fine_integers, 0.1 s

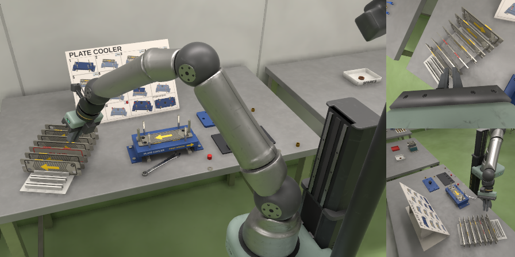R 507 -474 144, 43 -30 -85, -82 -52 -24, 8. Camera 461 558 856, -27 -77 -57, -95 32 2
50722,-47423,14406,25695,-15170,8507,817

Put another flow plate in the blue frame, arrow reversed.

55117,-47582,13329,28256,-10802,6388,908
